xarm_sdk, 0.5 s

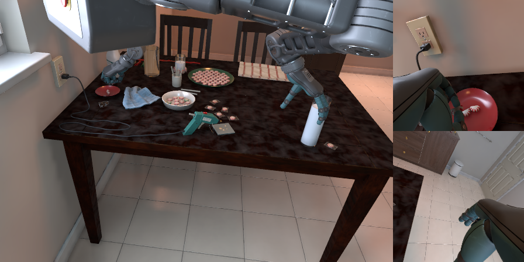R 486 -292 232, 1 3 -100, 35 -94 -2, 96, tips 15 -12 123, 21 106 124, 4 106 125, -13 107 122. L 212 528 59, 5 29 -96, 97 -25 -2, 1, tips 18 -34 107, 19 -56 108, 7 -44 65, -10 -41 58. Base. Camera -262 -703 649, 53 65 -55, 80 -60 6
right.set_servo_cartesian([486.2, -292.3, 232.1, -178.7, -1.4, 20.4])
right.set_gripper_position(850)
right.move_thumb(14.9, -12.0, 123.1)
right.move_index(21.1, 105.6, 124.2)
right.move_middle(3.9, 106.3, 125.3)
right.move_ring(-12.5, 106.7, 121.6)
left.set_servo_cartesian([211.9, 527.9, 58.6, -178.7, -16.9, 74.9])
left.set_gripper_position(10)
left.move_thumb(17.6, -33.8, 106.5)
left.move_index(18.9, -56.2, 108.2)
left.move_middle(6.6, -43.8, 64.8)
left.move_ring(-9.9, -41.4, 57.7)
base.move(0.0, 0.0, 0.0)

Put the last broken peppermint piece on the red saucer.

right.set_servo_cartesian([486.1, -292.6, 232.1, -178.7, -1.4, 20.4])
left.set_servo_cartesian([196.8, 568.9, 55.4, -180.4, -18.1, 79.2])
left.set_gripper_position(4)
left.move_thumb(17.6, -37.0, 104.9)
left.move_index(19.5, -52.7, 106.5)
left.move_middle(6.6, -43.8, 64.7)
left.move_ring(-9.9, -41.5, 57.6)
base.move(-0.1, 0.0, 0.0)
